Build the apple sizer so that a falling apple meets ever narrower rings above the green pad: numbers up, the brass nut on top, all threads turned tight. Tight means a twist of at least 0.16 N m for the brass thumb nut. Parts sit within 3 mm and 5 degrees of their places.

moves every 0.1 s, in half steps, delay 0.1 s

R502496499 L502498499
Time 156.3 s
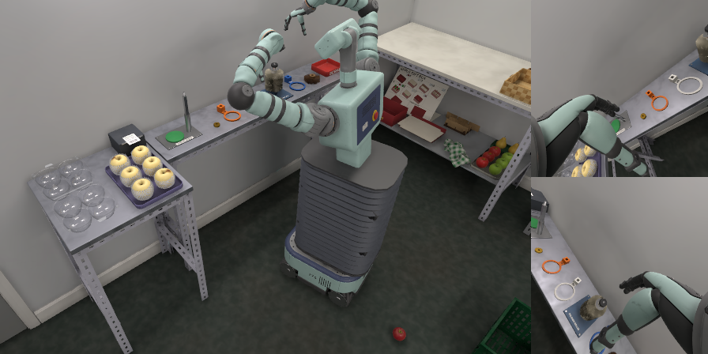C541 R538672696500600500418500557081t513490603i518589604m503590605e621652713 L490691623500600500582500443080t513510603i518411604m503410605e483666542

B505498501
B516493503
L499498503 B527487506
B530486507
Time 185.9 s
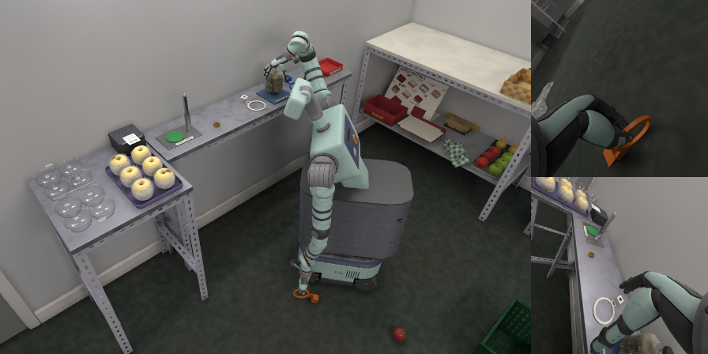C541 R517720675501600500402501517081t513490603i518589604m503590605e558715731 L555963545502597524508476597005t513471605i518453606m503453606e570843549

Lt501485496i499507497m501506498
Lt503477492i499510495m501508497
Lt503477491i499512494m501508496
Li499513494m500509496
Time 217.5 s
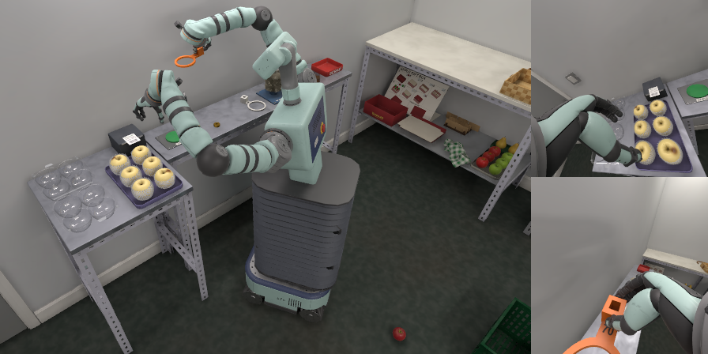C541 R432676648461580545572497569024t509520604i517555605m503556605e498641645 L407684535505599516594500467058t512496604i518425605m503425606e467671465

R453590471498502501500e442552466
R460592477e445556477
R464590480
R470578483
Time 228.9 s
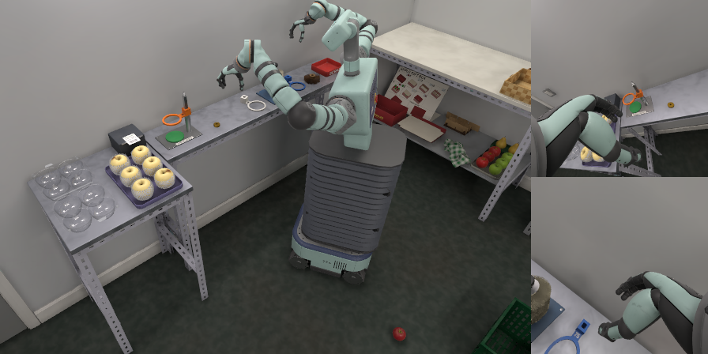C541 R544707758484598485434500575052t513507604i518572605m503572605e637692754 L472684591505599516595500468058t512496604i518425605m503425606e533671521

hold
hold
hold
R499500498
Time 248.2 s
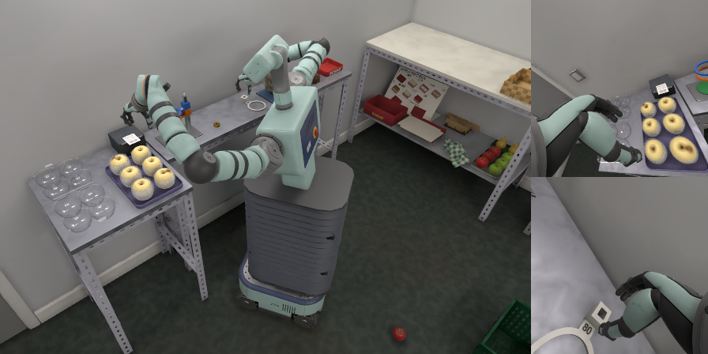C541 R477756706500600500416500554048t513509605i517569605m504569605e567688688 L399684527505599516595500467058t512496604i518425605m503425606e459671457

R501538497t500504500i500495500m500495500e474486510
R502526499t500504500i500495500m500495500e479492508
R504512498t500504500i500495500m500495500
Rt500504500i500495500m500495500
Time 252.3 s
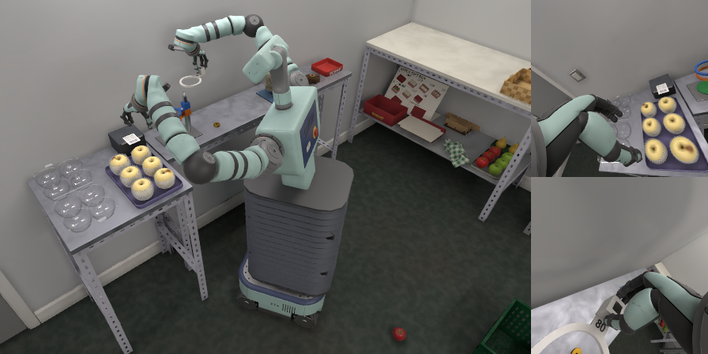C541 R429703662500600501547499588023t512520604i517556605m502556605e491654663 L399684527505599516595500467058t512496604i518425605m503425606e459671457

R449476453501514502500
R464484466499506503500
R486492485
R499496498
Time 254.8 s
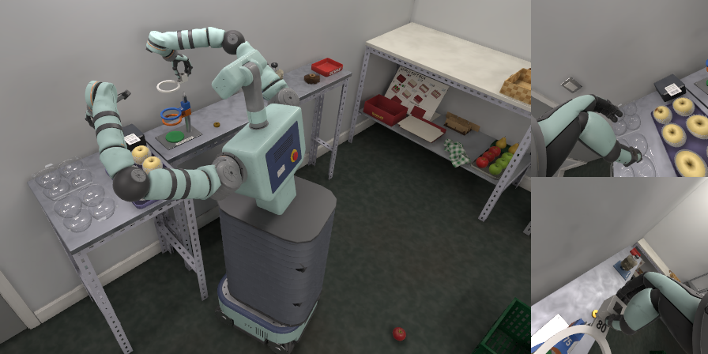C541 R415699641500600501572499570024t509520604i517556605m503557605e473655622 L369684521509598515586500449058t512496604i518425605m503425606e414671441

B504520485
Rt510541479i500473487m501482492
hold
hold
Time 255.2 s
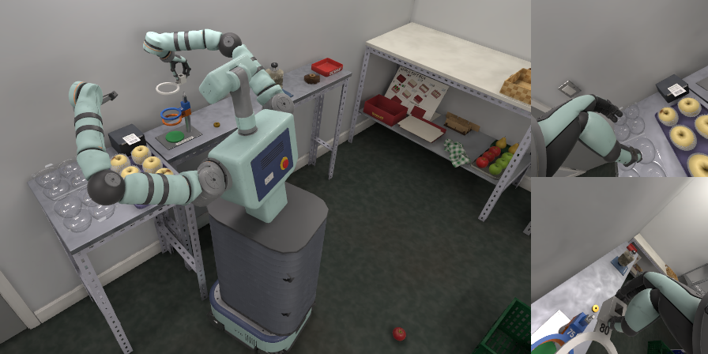C541 R414699638500600501575500566023t506520604i517554605m503557606e472654617 L363684521510598515583500444058t512496604i518425605m503425606e403671439

Rt512542478
hold
hold
hold
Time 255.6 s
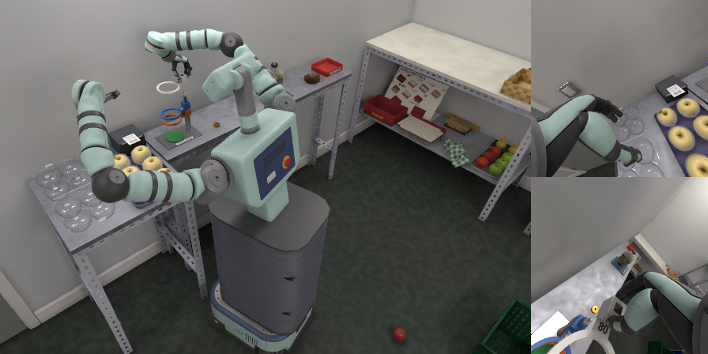C541 R415699639499600501575500566024t509520604i517555605m504557605e471655617 L364684522509599514583500444058t512496604i518425605m503425606e404671439

Rm501484493
hold
hold
R505520502500506500500
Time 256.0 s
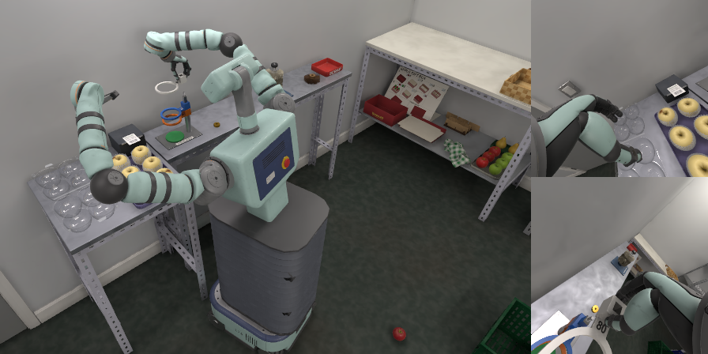C541 R414699638499600501575500566024t510519604i517555605m505556605e471655617 L363684521509599514583500444058t512496604i518425605m503425606e404671438

R506544504500510500500
R506550504500510500500
R506546504500508500500t509543477
R505538502
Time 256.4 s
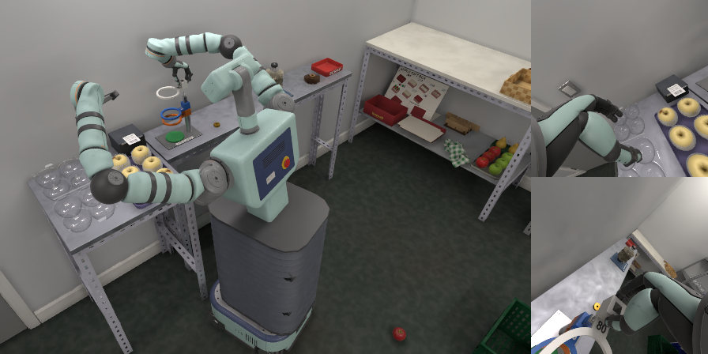C541 R415707639500600501579499562024t510519604i517555605m505556605e471658620 L363684521509599514583500444058t512496604i518425605m503425606e404671438

R504530500498502501500
R504524498
R504522498
R503522501
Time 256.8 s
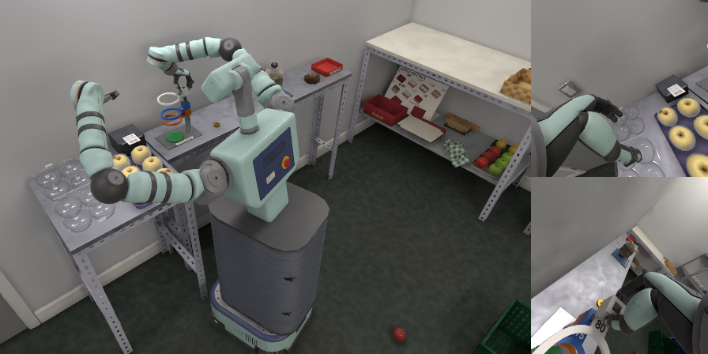C541 R415715639500600501580500560024t512519604i517555605m505556605e470663623 L363684521509599514583500444058t512496604i518425605m503425606e404671438

R503524501
R504530503
R504528505
R504520505t509543477m499485494
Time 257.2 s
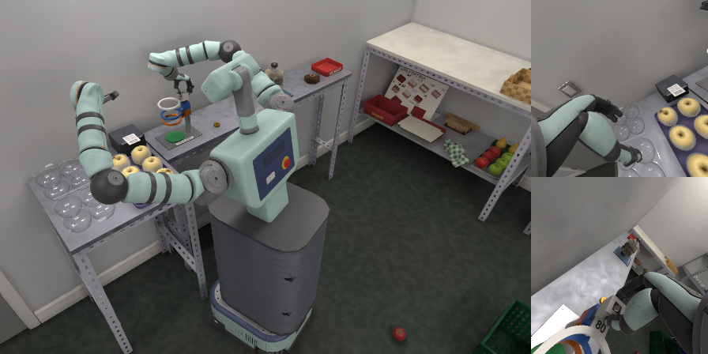C541 R415721639500600501580500560024t512519604i517555605m505556605e470666626 L363684521509599514583500444058t512496604i518425605m503425606e404671438

R504512503
hold
R504500505
hold
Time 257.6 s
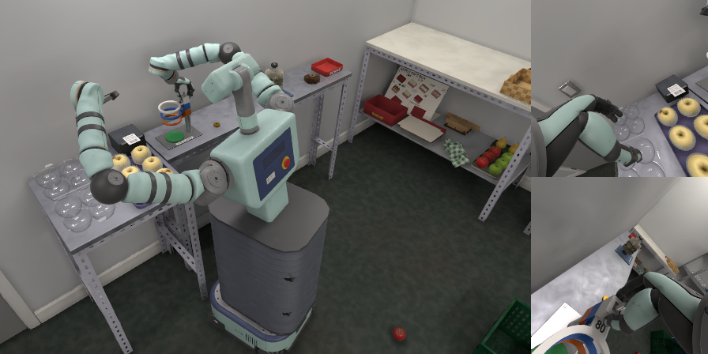C541 R415724639500600500580500560024t512519604i517554605m504555605e469668627 L363684521509599514583500444058t512496604i518425605m503425606e404671439

hold
R504498503
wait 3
Rt505529490i500483494m499491497
R504500503t501505499i500497499m500498499
R504500505t500499500i500501500m500501500
Rt500499500i500501500m501501500
Rt501499500i500502500m501502500
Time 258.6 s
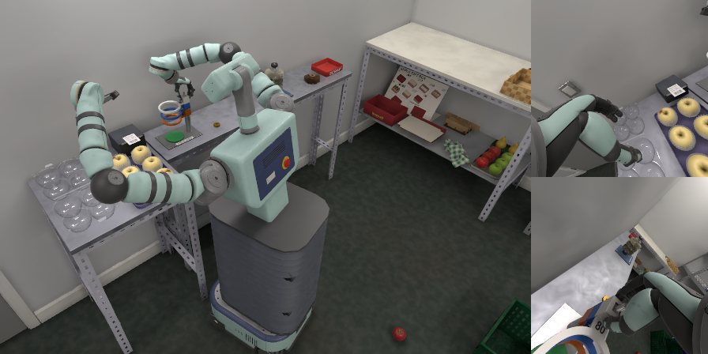C541 R415724639500600500580500560028t512516605i517556605m504556605e469668627 L363684521509599514583500444058t512496604i518425605m503425606e404671439

Rt501499500i500503500m500503500
Rt501495499i500508500m500507500
Rt501491499i500512500m499511500
Rt501494500i501509500
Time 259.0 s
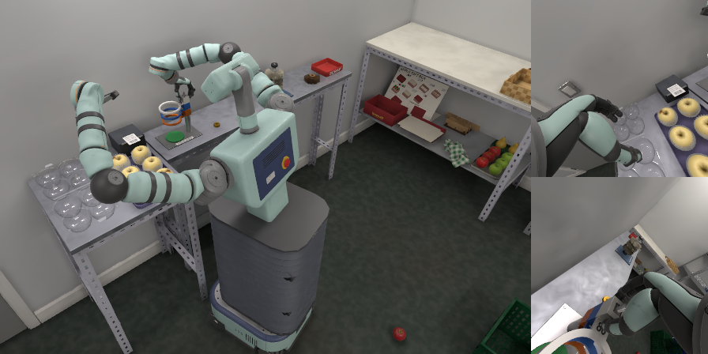C541 R415724639500600500580500560036t512513604i517561605m504561605e469668627 L363684521509599514583500444058t512496604i518425605m503425606e404671439

Rt500498500
hold
Rt500502500
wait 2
R504488500
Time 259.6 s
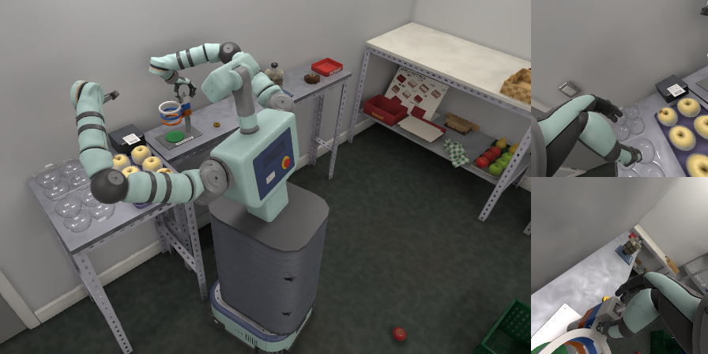C541 R415724639500600501580500560047t513510604i518568605m504569605e469668627 L363684521509599514583500444058t512496604i518425605m503425606e404671438

R509468500
R520448504
R535434508500498500500
R553432513500492500500
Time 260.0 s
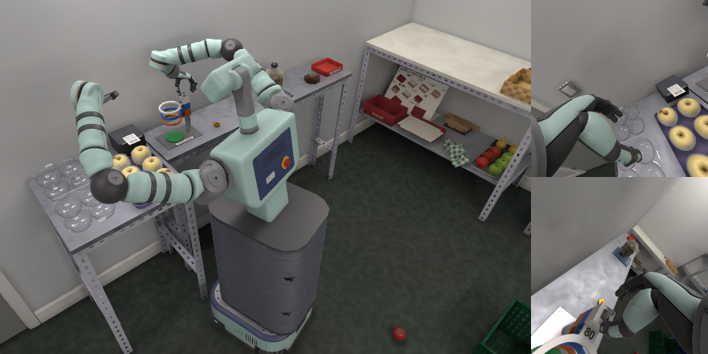C541 R417716640500600501580500560046t513510604i518568605m504569605e471664626 L363684521509599514583500444058t512496604i518425605m503425606e404671438

R573444519500482500500
R583464525500472500500
R582490528499466498500
R574514525501464497500
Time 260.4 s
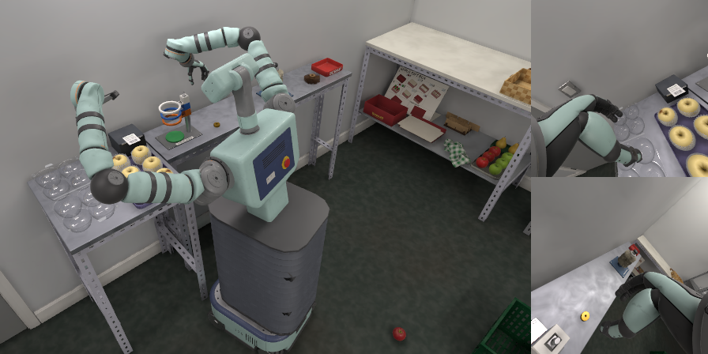C541 R433706644499600501569500573046t513510604i518568605m504569605e488654630 L364684521509599514583500444058t512496604i518425605m503425606e404671438

R563534521499464498500
R553548519499464498500
R542558518500462500500e555542540
R530566512500462500500
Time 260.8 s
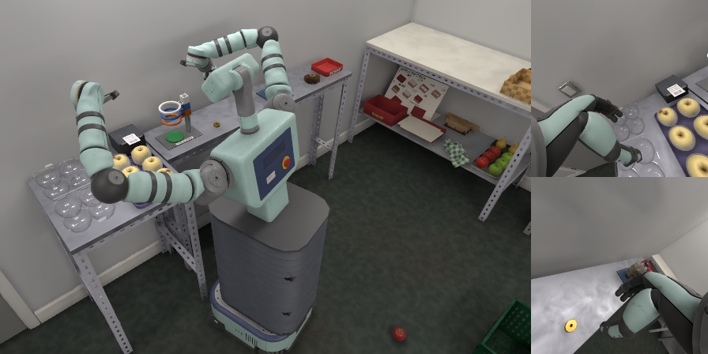C541 R445715649500600501545500589046t513510604i518568605m504569605e506657639 L363684522509599514583500444058t512496604i518425605m503425606e404671439

R520572508500464500500
R510574506500464500500
R500574504500462500500
R494578501500464500500
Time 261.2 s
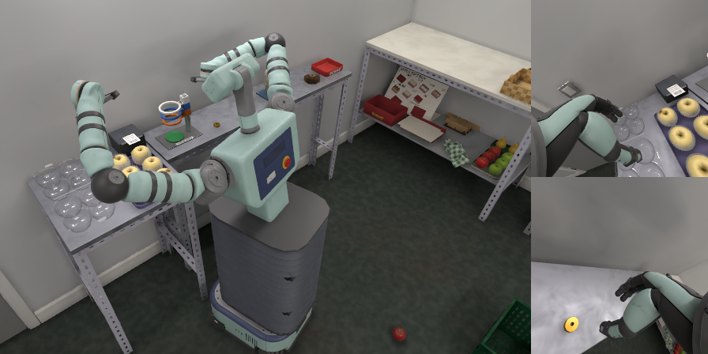C541 R449732651500600501518499598046t513510604i518568605m504569605e514666646 L364684522509599514583500444058t512496604i518425605m503425606e404671438

R491584500498472501500
R493582499498480501500
R495566498
R496544497
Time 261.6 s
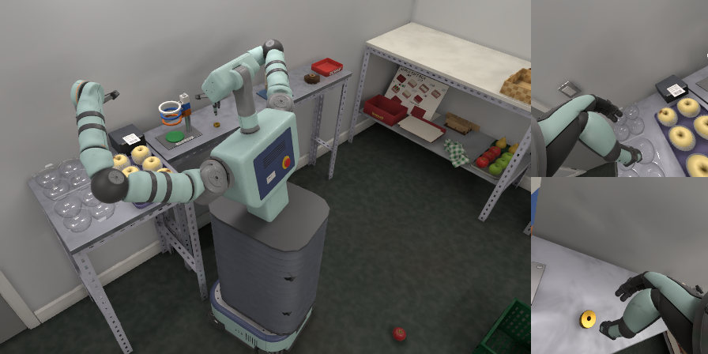C541 R447751651500600500498500600046t513510604i518568605m504569605e512675649 L364684522509599514583500444058t512496604i518425605m503425606e404671438

R499518498
hold
hold
hold
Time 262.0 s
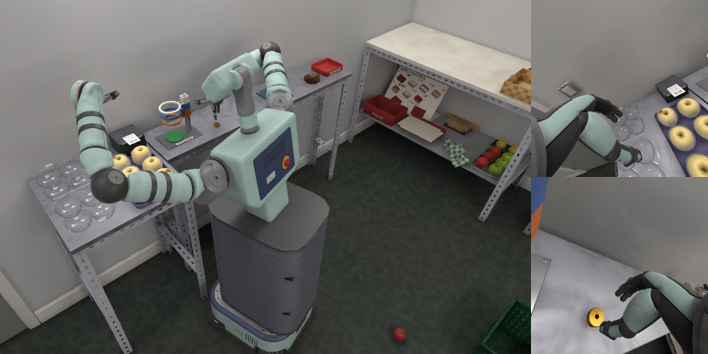C541 R446755651500600500499500600046t513510604i518568605m504569605e509677650 L364684522509599514583500444058t512496604i518425605m503425606e404671438

hold
hold
R500496500
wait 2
R502516499t500502500i500498500m500498500
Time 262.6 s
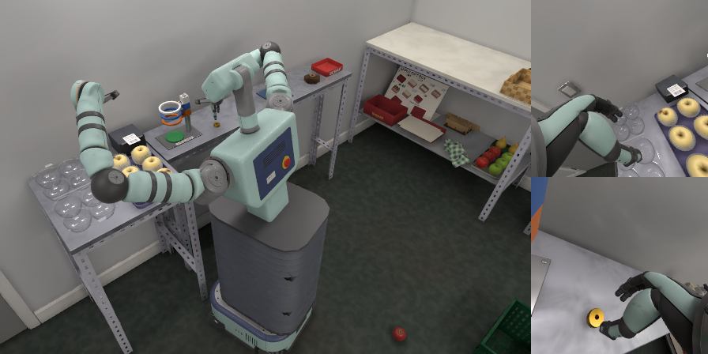C541 R446755651500600500499500600046t513510604i518568605m504569605e509677650 L363684522509599514583500444058t512496604i518425605m503425606e404671438

R503534496t500506500i500495500m500495500
R503546496500498500500
R501548497i500495500m500495500
R504538498t500504500i500495500m500495500
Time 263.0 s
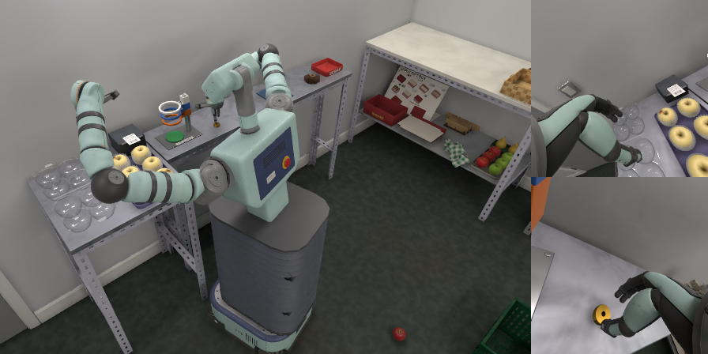C541 R446762651500600500498500600038t513514604i518564605m504565605e507681651 L364684522509599514583500444058t512496604i518425605m503425606e404671438

R504526498i500495500m500495500
R502512499t500504500i500496500m500495500
Rt500498500i500496500m500495500
Ri500496500m500495500
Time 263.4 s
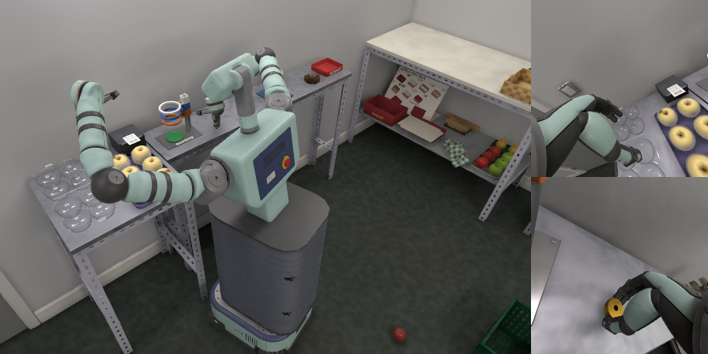C541 R446768650500600500498500600030t513517604i518559605m504559605e504684652 L364684522509599514583500444058t512496604i518425605m503425606e404671438

Rt500502500i500499500m500499500
Rt501510498i500498499m500500499
Rt501516498i500496499m500499499
Rt501511498i500494498
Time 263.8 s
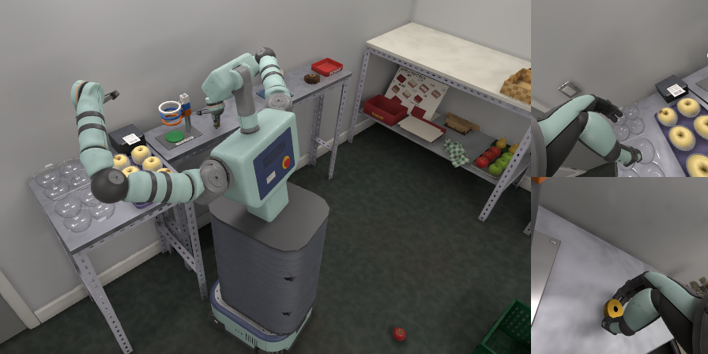C541 R446768650500600500498500600028t513517604i518557605m504557605e504684652 L364684522509599514583500444058t512496604i518425605m503425606e404671438

Rt500510498i500492498m500496499
Rm500495499
Rt500510498
Rt501511498i499492498
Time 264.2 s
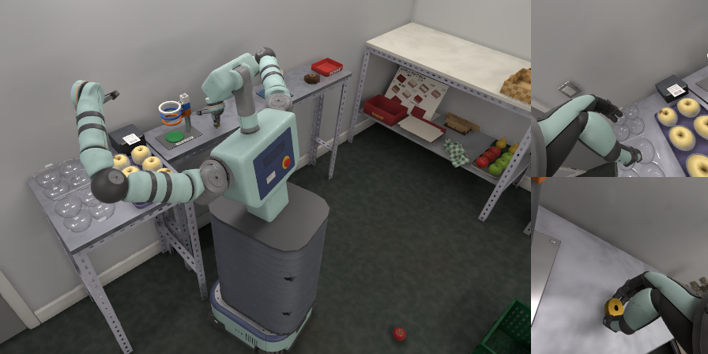C541 R446768650500600500498500600026t513519604i518557605m504558605e504684652 L364684522509599514583500444058t512496604i518425605m503425606e404671438

hold
R502498499500502500500t501512497
hold
Rt501513497i500492498
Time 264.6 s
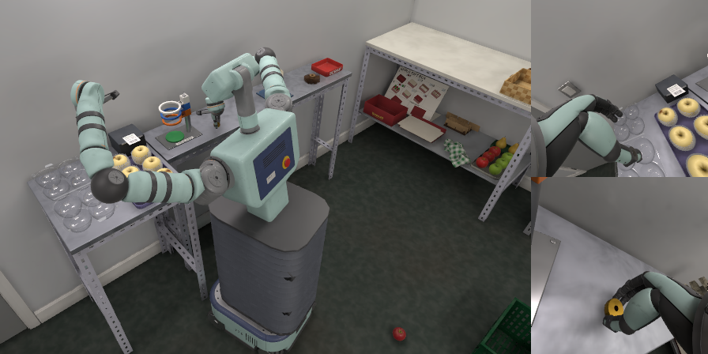C541 R446768650500600500498500600026t513519604i518557605m504557605e504684652 L364684522509599514583500444058t512496604i518425605m503425606e404671438

hold
Rm500495498
R502494499t501513497i499491498
R499474498t501514497
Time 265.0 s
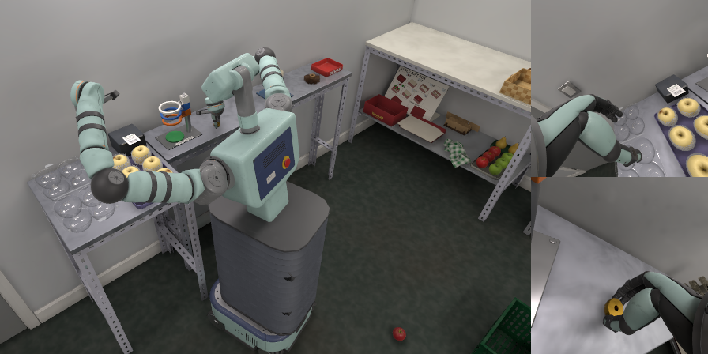C541 R446768650500600500499500600025t513519604i518557605m504557605e504684652 L364684522509599514583500444058t512496604i518425605m503425606e404671438

R496450495
R490428494
R485412492
R480406492
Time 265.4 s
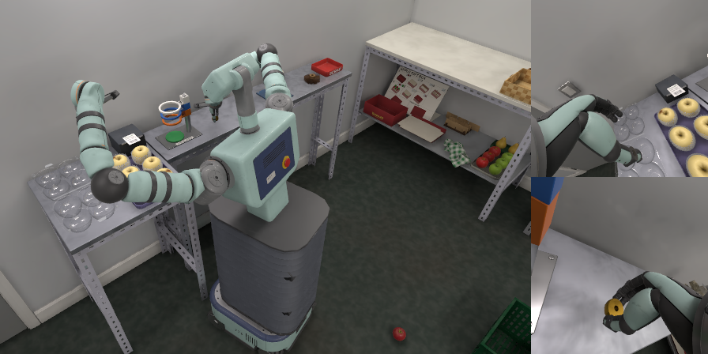C541 R444756650500600500499500600025t513519604i517557605m503557605e506679651 L364684522509599514583500444058t512496604i518425605m503425606e404671438

R476406491
R473404491
R472404489
R470406488
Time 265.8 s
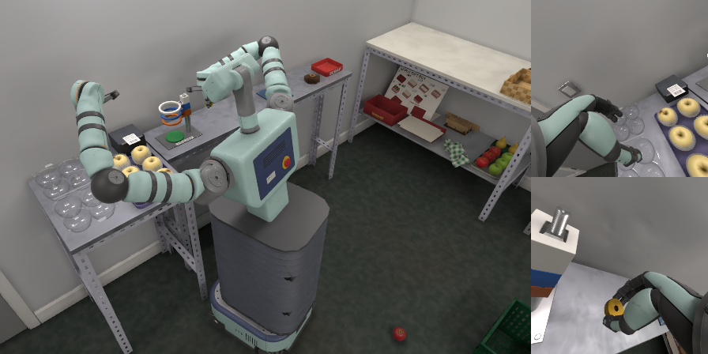C541 R438736648500600500499500600025t513519604i517557605m503557605e507670647 L363684522509599514583500444058t512496604i518425605m503425606e404671438

R465408486
R456414481
R448424478
R440444475
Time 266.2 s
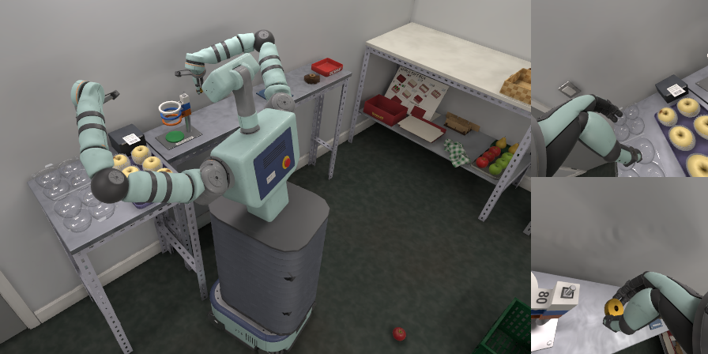C541 R429717644500600500499500600025t513519604i517557605m503557605e502661641 L364684522509599514583500444058t512496604i518425605m503425606e404671438

R436466473
R445486477501498502500
R461500483
R482504491
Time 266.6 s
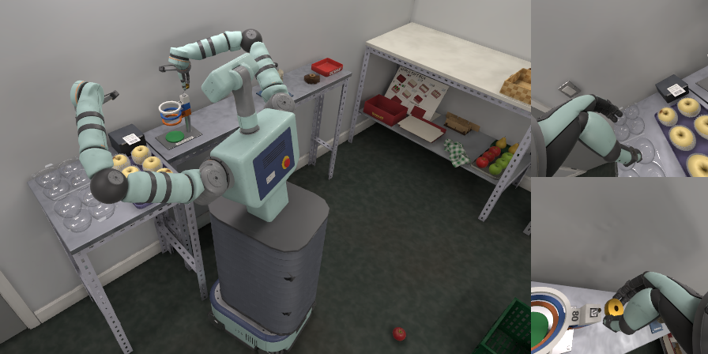C541 R416711639500600500498500600025t513519604i517557605m503557605e490658634 L363684521509599514583500444058t512496604i518425605m503425606e404671438

hold
hold
hold
hold
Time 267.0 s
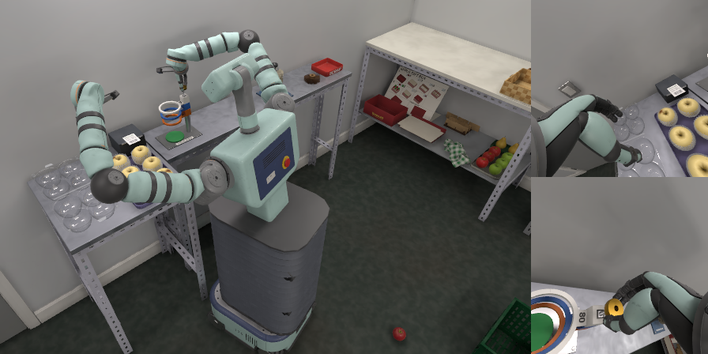C541 R414712638500600500498500600025t513519604i517557605m503557605e487658633 L364684521509599514583500444058t512496604i518425605m503425606e404671438

hold
R501504502
R502512504499500503500
R504512503t500514496
R503508501
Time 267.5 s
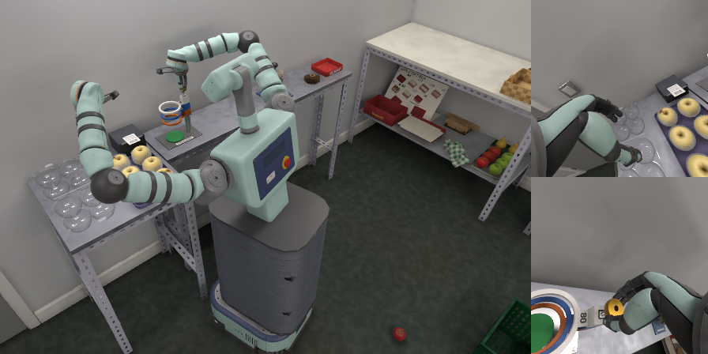C541 R414713638499600500498500600025t513519604i517557605m503557605e487659634 L363684521509599514583500444058t512496604i518425605m503425606e404671438

R502508499
R504508498
R504508500
R503508501
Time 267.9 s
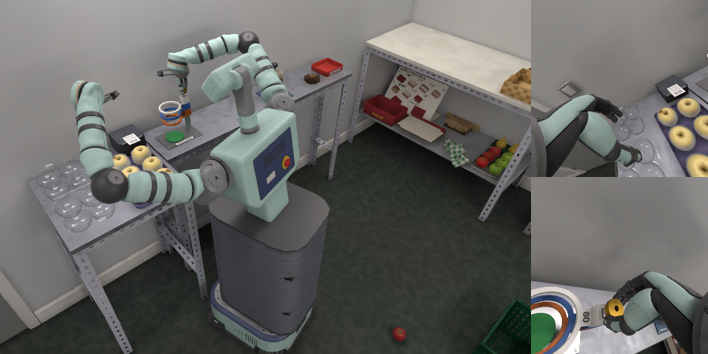C541 R414716638499600500498500600025t512519604i517557605m503557605e487661635 L363684521509599514583500444058t512496604i518425605m503425606e404671438

R503508501
R503506501
hold
hold
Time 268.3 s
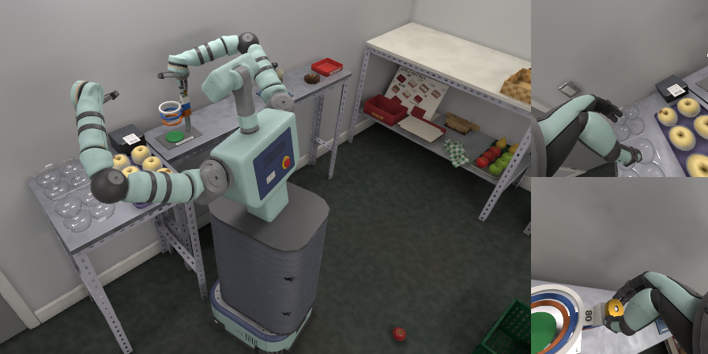C541 R414718638499600500498500600025t512519604i517556605m503557605e487662635 L363684521509599514583500444058t512496604i518425605m503425606e404671438

hold
R503500501t501511498i500494498m500497499
Rt500504500i500498500m500499500
Rt500499500i500501500m500501500
Rt500499500i500501500m500501500
Rt500499500i500502500m500502500
Rt500498500i500503500m500503500
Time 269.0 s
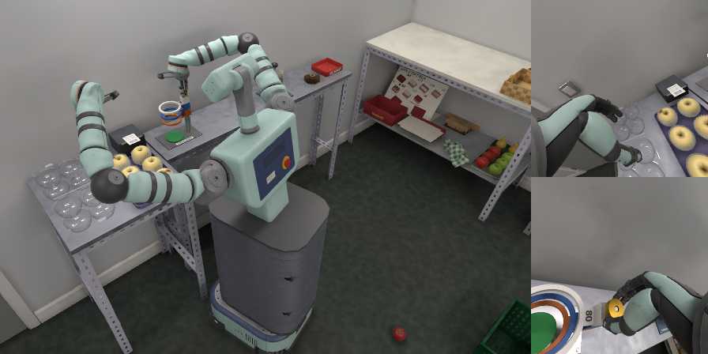C541 R414718639499600500498500600029t512517604i517558605m503558605e487662635 L363684521509599514583500444058t512496604i518425605m503425606e404671438

Rt500495500i500507500m500507500
R504496500t501494500i500507500m500507500
Rt501497500
Rt501500500
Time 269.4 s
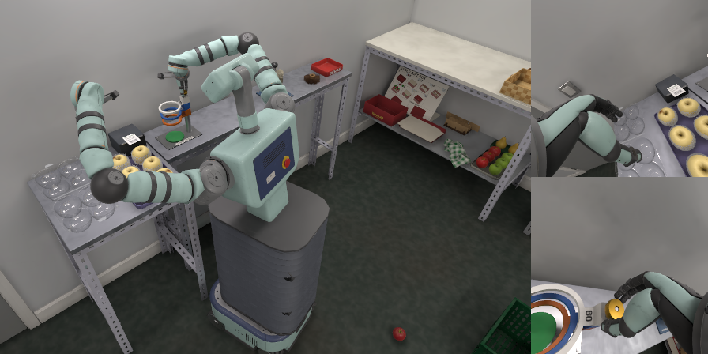C541 R414718639499600500498500600040t512512604i517564605m503565605e487662636 L363684521509599514583500444058t512496604i518425605m503425606e404671438

hold
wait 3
R500496496501500497500
R482498482
R468500469
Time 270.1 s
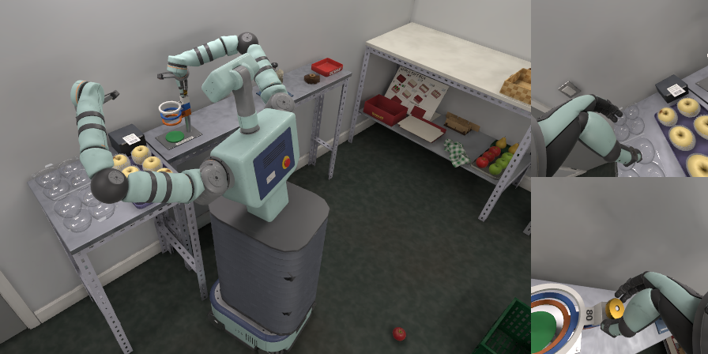C541 R413718638500600500498500600041t513513604i517566605m503566605e486661635 L364684522509599514583500444058t512496604i518425605m503425606e404671438

R494500474
R534498484
R558496488m500493499
R564496494m499488499
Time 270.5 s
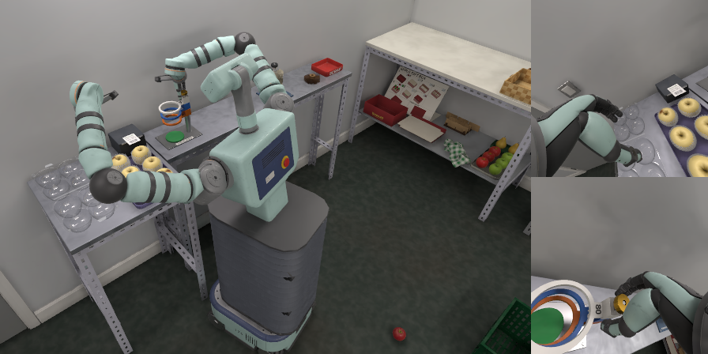C541 R413719634500600501497499600048t513513604i519572605m504575606e484661633 L363684522510599514583500444058t512496604i518425605m503425606e404671438

R543496526i498490500m500489499
R514496558i499489500m500498500
R480500551i500497500m500502500
R456502530i500501500
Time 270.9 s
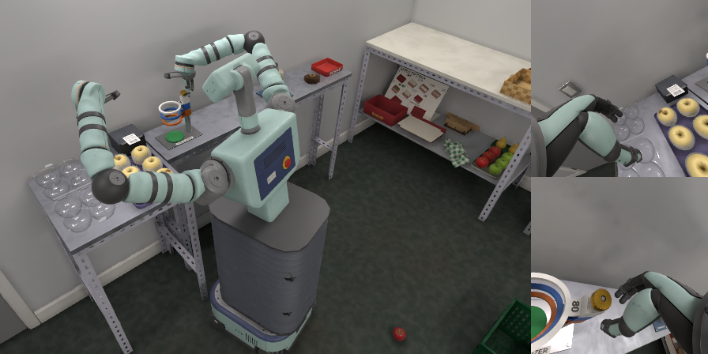C541 R420718641500600500498500600039t513513604i517565605m503564605e492661637 L364684521509599515583501444058t512496604i518425605m503425606e404671438

R447500514
R445498502
R463498469t513513501
R493500439t509513500
